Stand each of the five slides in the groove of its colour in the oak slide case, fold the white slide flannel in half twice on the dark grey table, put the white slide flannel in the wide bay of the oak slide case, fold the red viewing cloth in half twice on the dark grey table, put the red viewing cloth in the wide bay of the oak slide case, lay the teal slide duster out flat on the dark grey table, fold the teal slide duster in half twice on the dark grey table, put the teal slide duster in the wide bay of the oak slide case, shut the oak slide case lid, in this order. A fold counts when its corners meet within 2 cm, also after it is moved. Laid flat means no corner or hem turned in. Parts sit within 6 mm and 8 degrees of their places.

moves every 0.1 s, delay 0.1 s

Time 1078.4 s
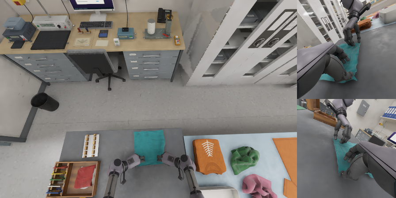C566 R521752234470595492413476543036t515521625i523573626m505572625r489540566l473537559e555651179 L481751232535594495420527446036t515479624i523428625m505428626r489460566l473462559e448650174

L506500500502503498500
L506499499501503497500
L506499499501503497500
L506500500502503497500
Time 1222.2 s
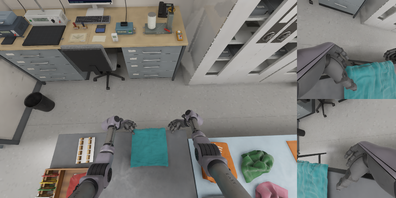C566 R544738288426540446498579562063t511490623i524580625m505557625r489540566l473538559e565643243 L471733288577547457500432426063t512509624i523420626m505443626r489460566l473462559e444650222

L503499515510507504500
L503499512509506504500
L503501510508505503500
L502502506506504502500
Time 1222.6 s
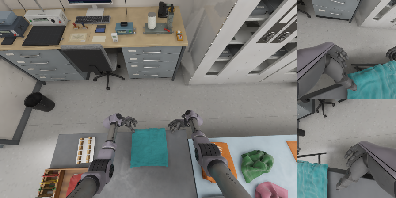C566 R544738289426540446498579562063t511490623i524580625m505557625r489540566l473538559e565643243 L471734293570557457496443418063t512509624i523420626m505443626r489460566l473462559e446649226

L501501503504502501500
hold
hold
hold
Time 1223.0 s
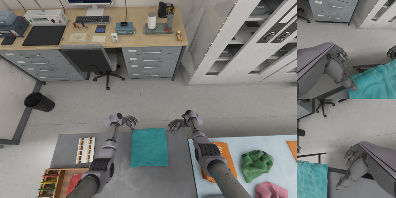C566 R544738289426540446498579562063t511490623i524580625m505557625r489540566l473538559e565643243 L472734295568560458494447415063t512509624i523420626m505443626r489460566l473462559e447648227

L500503499
L501505498
L501505499
L500505499
L500503498
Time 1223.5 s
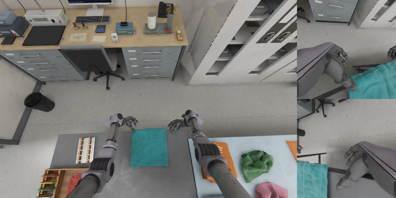C566 R544738289426540446498579562063t511490623i524580625m505557625r489540566l473538559e565643243 L472736294568560458494447415063t512509624i523420626m505443626r489460566l473462559e447648228

L500501497t499500500
L500501495
L500501495
L500500496
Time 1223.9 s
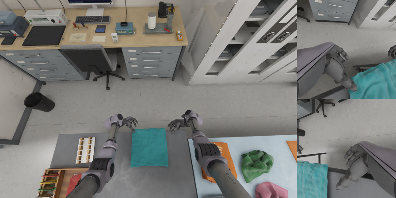C566 R544738289426540446498579562063t511490623i524580625m505557625r489540566l473538559e565643243 L472737293568560458494447416064t512511623i523420626m505443626r489460566l473462559e447648227

L500500497
L500497499
L500494500
L500494502
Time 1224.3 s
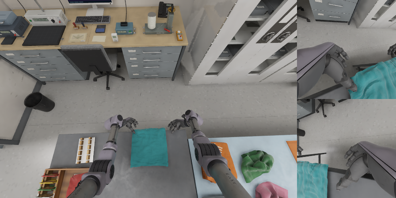C566 R544738289426540446498579562063t511490623i524580625m505557625r489540566l473538559e565643243 L472736292568560458494447416064t512510623i523420626m505443626r489460566l473462559e447649225

L500496505
L500499506
L500500505
L500500503
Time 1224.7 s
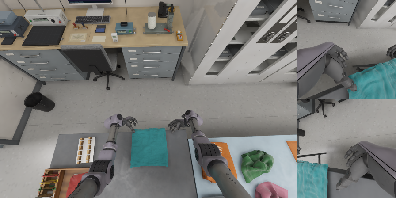C566 R544738289426540446498579562063t511490623i524580625m505557625r489540566l473538559e565643243 L472735293568560458494447415063t511510623i523420626m505443626r489460566l473462559e447649226

hold
hold
L499503502
L499505503
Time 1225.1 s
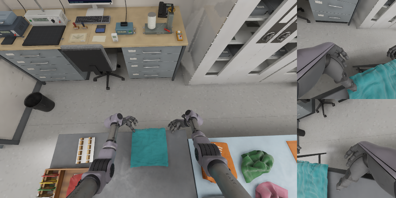C566 R544738289426540446498579562063t511490623i524580625m505557625r489540566l473538559e565643243 L472735294568560458494447415063t511510623i523420626m505443626r489460566l473462559e447649227

L500505503
L500504501
L500503499
L500502498
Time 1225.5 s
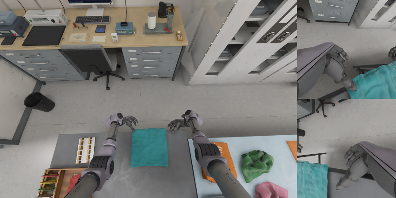C566 R544738289426540446498579562063t511490623i524580625m505557625r489540566l473538559e565643243 L472737295568560458494447415064t511510623i523420626m505443626r489460566l473462559e446648230

L500501496
L501500494
L501500494
L500500495
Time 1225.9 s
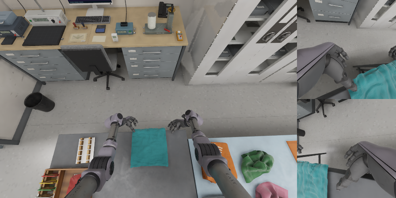C566 R544738289426540446498579562063t511490623i524580625m505557625r489540566l473538559e565643243 L472737294568560457494447416064t512511623i523420626m505443626r489460566l473462559e446648228

L500500495
L500500495
hold
hold
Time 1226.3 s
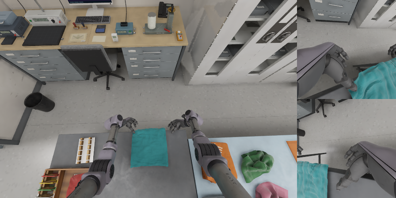C566 R544738289426540446498579562063t511490623i524580625m505557625r489540566l473538559e565643243 L472737292568560458494447416064t512511623i523420626m505443626r489460566l473462559e447649226

L500500500
hold
hold
L500501499
L499502497
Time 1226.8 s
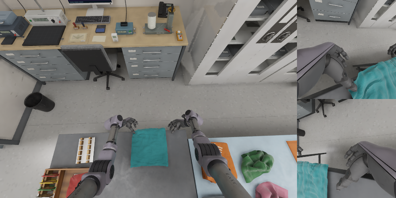C566 R544738289426540446498579562063t511490623i524580625m505557625r489540566l473538559e565643243 L472737292568560458494447416064t512511623i523420626m505443626r489460566l473462559e447649225

L499502495
L500501494
L500501494
L500501495
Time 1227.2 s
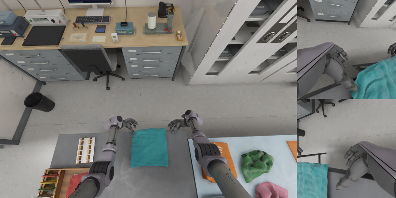C566 R544738289426540446498579562063t511490623i524580625m505557625r489540566l473538559e565643243 L472737290568560458494447416065t513511623i523420626m505443626r489460566l473462559e447650224

hold
L500500499
L500498499
L500496499
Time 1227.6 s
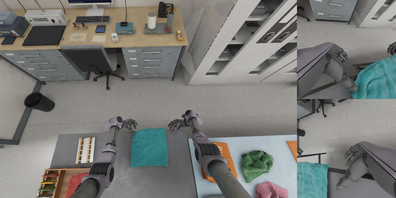C566 R544738289426540446498579562063t511490623i524580625m505557625r489540566l473538559e565643243 L472737289568560457494447416065t512511623i523420626m505443626r489460566l473462559e447650222

L499494500
L496491502
L491491502
L486491503
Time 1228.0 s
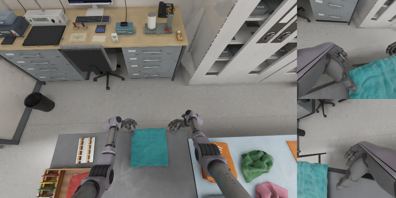C566 R544738289426540446498579562063t511490623i524580625m505557625r489540566l473538559e565643243 L470734289568560458494447415063t511510623i523420626m505443626r489460566l473462559e446650220

L483493503
L482496502
L485498501
L490500500
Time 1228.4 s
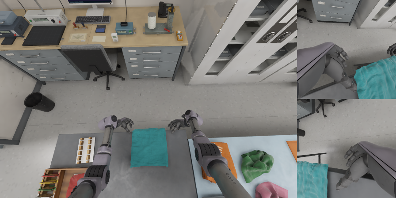C566 R544738289426540446498579562063t511490623i524580625m505557625r489540566l473538559e565643243 L463731290568560458494447415063t511510623i523420626m505443626r489460566l473462559e442651220

L495500500
hold
L500500500
hold
B501501500
B505507500
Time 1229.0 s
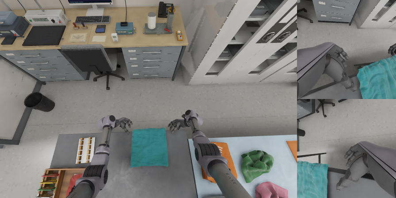C566 R544738289426540446498579562063t511490623i524580625m505557625r489540566l473538559e565643243 L461731290568560458494447415063t511510623i523420626m505443626r489460566l473462559e440650220

B512519500
B521533501
B527542501
B528545501
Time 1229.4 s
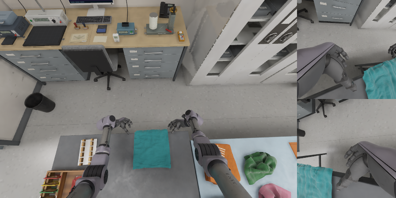C566 R545738294426540446498579562063t511490623i524580625m505557625r489540566l473538559e565643249 L462731296568560458494447416063t511510623i523420626m505443626r489460566l473462559e440650226

B527543501
B523535501
B515523501
B505510500
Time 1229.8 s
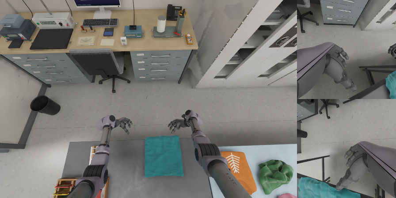C565 R542741293426540446497579562063t511490623i524580625m505557625r489540566l473538559e564646247 L459734294568560458495447415063t511510623i523420626m505443626r489460566l473462559e439653224

hold
hold
hold
hold
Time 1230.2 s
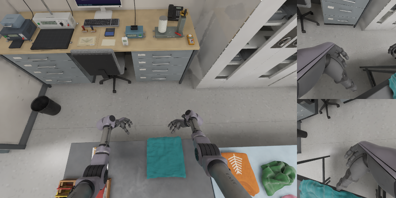C566 R547739291426540446498579561063t511490623i524580625m505557625r489540566l473538559e568644246 L464733292568560458494447416063t511510623i523420626m505443626r489460566l473462559e442652222

hold
hold
hold
hold
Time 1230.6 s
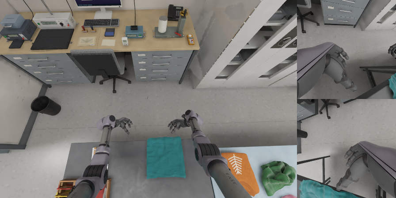C566 R546739291426540446498579562063t511490623i524580625m505557625r489540566l473538559e567644246 L464733293568560458494447415063t511510623i523420626m505443626r489460566l473462559e442652222

R500499500e500505494 L500502500
Re501511488 L500505500e500505500
Re502517483 L500509500e500509500
Re502521481 L500512500e500513500
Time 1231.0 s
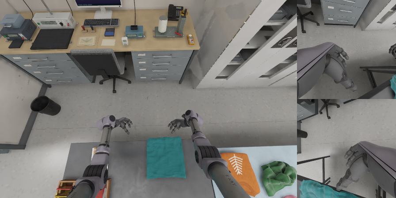C566 R546738291426540446498579562063t511490623i524580625m505557625r489540566l473538559e568645243 L463733293568560458494447415063t511510623i523420626m505443626r489460566l473462559e442652223

Re503523480 L500515500e500516499
Re503525481 L500517500e500518499
Re504526481 L500519499e500520499
Re504525484 L500519500e500520499
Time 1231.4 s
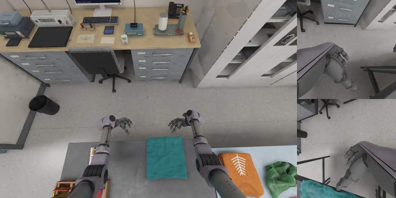C565 R545729294426540446498579562063t511490623i524580625m505557625r489540566l473538559e568646238 L463731296568560458495447415063t511510623i523420626m505443626r489460566l473462559e442649226

Re504524486 L500520500e500520500
Re504523488 L500520501e500520500
Re503520490 L500518500e500518500
Re503517493 L500515500e500516499
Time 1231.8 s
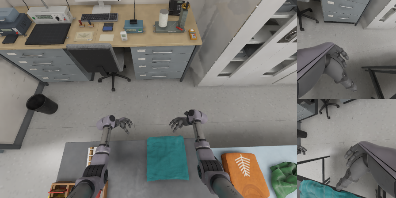C566 R548722292426540446498579562063t511490623i524580625m505557625r489540566l473538559e572650229 L465733294568560458494447415063t511510623i523420626m505443626r489460566l473462559e444651223

Re502514494 L500513500e500513499
R500501500e502511496 L500510500e500510500
Re501507498 L500507500e500506500
hold
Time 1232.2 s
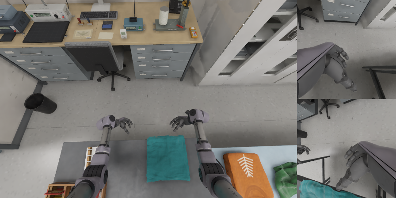C565 R544714297426540446498579562063t511490623i524580625m505557625r489540566l473538559e569648231 L461730298568560458494447415063t511510623i523420626m505443626r489460566l473462559e440649228

hold
hold
L504501500502502499500
L508501501504504498500
R500500500 L510501501506505498500
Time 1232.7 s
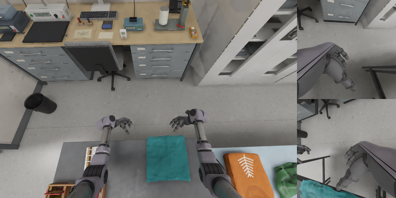C565 R544714297426540446497579562063t511490623i524580625m505557625r489540566l473538559e569648231 L462730298568560458493448415063t511510623i523420626m505443626r489460566l473462559e441649228

L510502500507505498500
L511502500507505498500
L512502500507506497500
L513502501508507497500
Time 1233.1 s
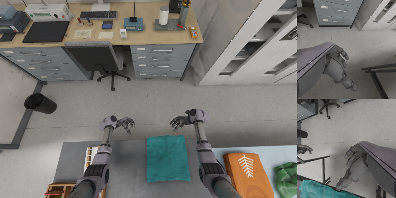C565 R544714297426540446497579562063t511490623i524580625m505557625r489540566l473538559e569648231 L466731298567562459485457411063t511510623i523420626m505443626r489460566l473462559e442649229

L513502501509507497500
L514502500509507497500
L514502500509508496500
L515501501510508496500
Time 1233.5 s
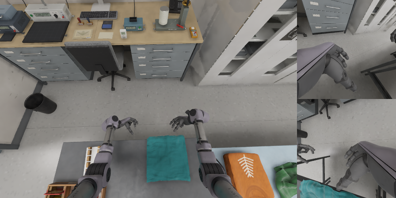C565 R544714297426540446497579562063t511490623i524580625m505557625r489540566l473538559e569648231 L471732299565564460475468409063t511510623i523420626m505443626r489460566l473462559e444648230

L515501501510508497500
L515501499509508497500
L515501500509508496500
L515501500510508496500
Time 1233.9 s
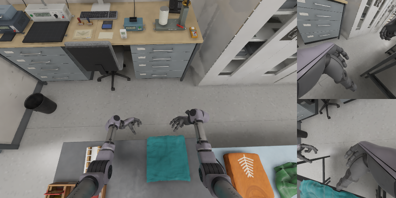C565 R544714297426540446497579562063t511490623i524580625m505557625r489540566l473538559e569648231 L479732299564567461461484409063t511510623i523420626m505443626r489460566l473462559e445648233

L515501499510508496500
L515501497510508496500
L514500497509508497500
L514501496509507497500
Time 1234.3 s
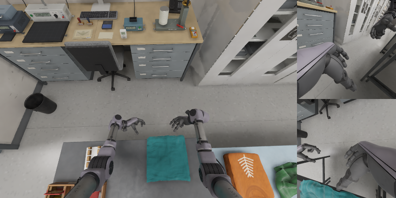C565 R544714297426540446497579562063t511490623i524580625m505557625r489540566l473538559e569648231 L485733299563569464450500413063t511510623i523420626m505443626r489460566l473462559e446646238

L513501496508507497500
L512500495508507497500
L511500496508506497500
L511500495507506497500
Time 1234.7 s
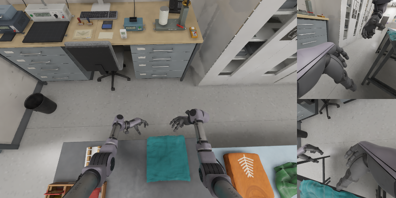C565 R544714297426540446497579562063t511490623i524580625m505557625r489540566l473538559e569648231 L491733297562571466441513420063t511510623i523420626m505443626r489460566l473462559e448645241

L510500495506506497500
L509500496506505498500
L508500497505504498500
L505500498503503499500
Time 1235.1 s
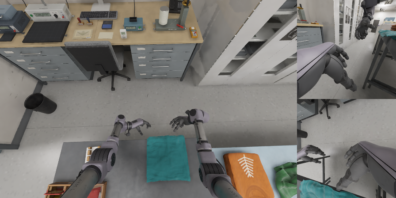C565 R544714297426540446497579562063t511490623i524580625m505557625r489540566l473538559e569648231 L495733295562572468435524427063t511510623i523420626m505443626r489460566l473462559e448642246

hold
hold
hold
L501500500
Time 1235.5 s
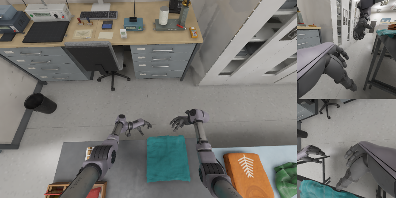C565 R544714297426540446497579562063t511490623i524580625m505557625r489540566l473538559e569648231 L497733295562572468434526430063t511510623i523420626m505443626r489460566l473462559e449641249

L504500500 B500503500
L508500500 B500507500
L509500500 B500511500
L510500501e504492513 B500512500
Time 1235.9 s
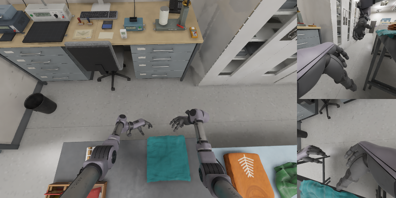C565 R544714297426540446497579562063t511490623i524580625m505557625r489540566l473538559e569648231 L498733295562572468434526430063t511510623i523420626m505443626r489460566l473462559e449641249

L510500501e504492513 B499512500
L510499501e505498503 B499510500
L507500499 B500507500
hold
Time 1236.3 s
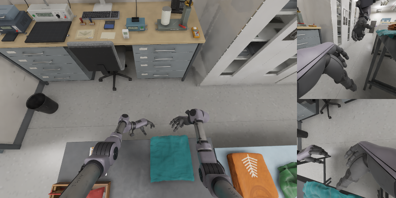C566 R546718292425540447498579562063t511490623i524580625m505557625r489540566l473538559e570653225 L504737290562572468433526430063t511510623i523420626m505443626r489460566l473462559e453643248

L502500501
hold
hold
hold
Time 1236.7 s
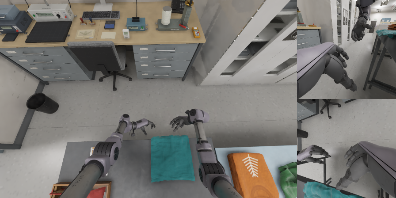C566 R543717294426540446498579562063t511490623i524580625m505557625r489540566l473538559e568651227 L503736292562572468434526430063t511510623i523420626m505443626r489460566l473462559e451642249

hold
hold
hold
R496497500502499501500
R492494499505499501500
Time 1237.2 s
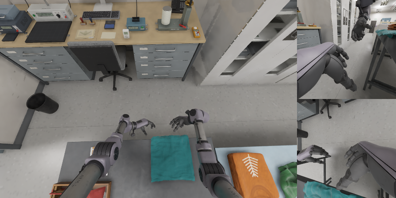C566 R543717294426540446498579562063t511490623i524580625m505557625r489540566l473538559e568651228 L503736292562572468433526430063t511510623i523420626m505443626r489460566l473462559e451642249

R490493499507498501500
R489493498507498501500
R488493499508498502500
R487492498509498502500
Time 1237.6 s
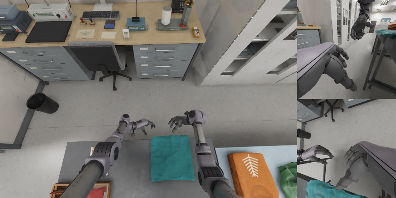C566 R540715293427543447495574567063t511490623i524580625m505557625r489540566l473538559e566652223 L503736292562572468433526430063t511510623i523420626m505443626r489460566l473462559e451642249

R487492497509497502500
R486491498510497502500
R485492498510497502500
R484492497510497502500
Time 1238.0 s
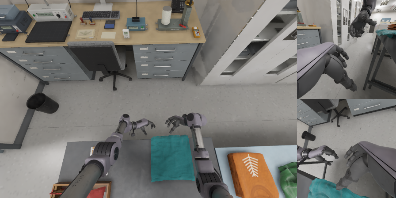C566 R534711292427549451490562578063t511490623i524580625m505557625r489540566l473538559e564654217 L503736292562572468433526430063t511510623i523420626m505443626r489460566l473462559e451642249

R483493496510497503500
R483493496511497503500
R483493496511497503500
R483494496511497502500
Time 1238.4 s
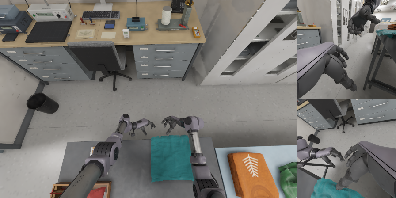C566 R527708291428553456484549586063t511490623i524580625m505557625r489540566l473538559e559654211 L503736292562572468433526430063t511510623i523420626m505443626r489460566l473462559e451642249

R483495495511497502500 L500500500
R482495495511497503500
R482494494511497503500
R482495494511497502500
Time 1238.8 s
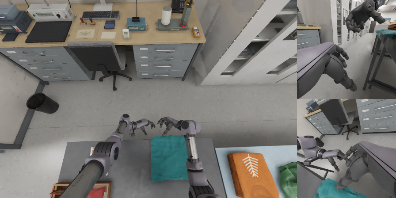C566 R519705290428558462479533592063t511490623i524580625m505557625r489540566l473538559e554654205 L503736292562572468433526430063t511510623i523420626m505443626r489460566l473462559e451642249

R482496494511497502500
R482496494510497503500
R484496494510497502500
R485497494510497502500
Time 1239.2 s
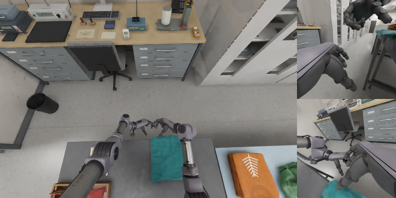C566 R511703287427561469474517595063t511490623i524580625m505557625r489540566l473538559e548654200 L503736292562572468433526430063t511510623i523420626m505443626r489460566l473462559e451642249

R485498494509497502500
R486498494508497502500
R487498494508498502500
R489498495508498502500
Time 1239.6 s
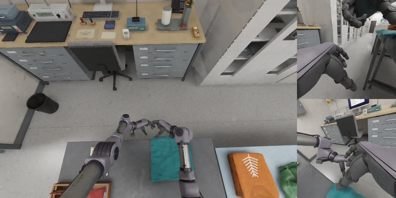C566 R505702285427563474469503595063t511490623i524580625m505557625r489540566l473538559e543653196 L503736292562572468433526430063t511510623i523420626m505443626r489460566l473462559e451642249

R490499495507498502500
R491499495506499501500
hold
R498500499
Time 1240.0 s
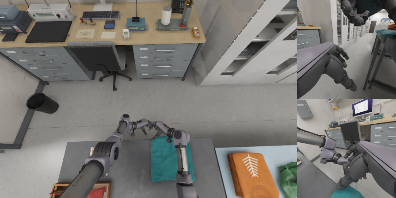C566 R500702283426564479467492594063t511490623i524580625m505557625r489540566l473538559e540652193 L503736292562572468433526430063t511510623i523420626m505443626r489460566l473462559e451642249

hold
hold
R500503501499499504500
R501506503498499507500
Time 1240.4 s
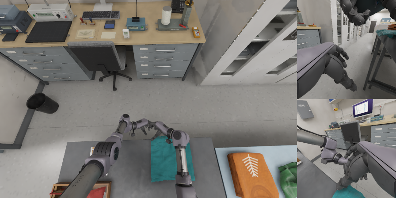C566 R500702283426564480467492594063t511490623i524580625m505557625r489540566l473538559e539652193 L503736292562572468433526430063t511510623i523420626m505443626r489460566l473462559e451642249

R502507505498499505500
R501506504
R500506502
R500506501
